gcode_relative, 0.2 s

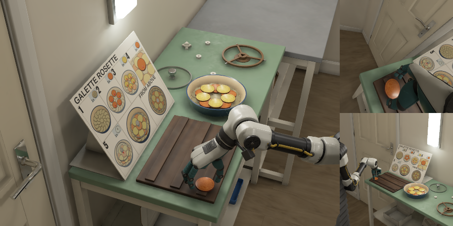R 527 -197 37, 0 0 -100, 99 13 0, 63, tips 15 8 124, 24 86 125, 7 86 125, -10 40 66, -21 39 60. Base. Camera 694 721 1033, -6 -78 -63, -100 7 0

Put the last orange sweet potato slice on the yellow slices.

G91 G1 X-0.7 Y-0.4 Z-5.7 A0.0 B0.0 C0.0 S57.6
M100 (thumb) -0.1 1.7 0.1
M100 (index) 0.0 -1.2 0.0
M100 (middle) 0.0 -1.2 0.0
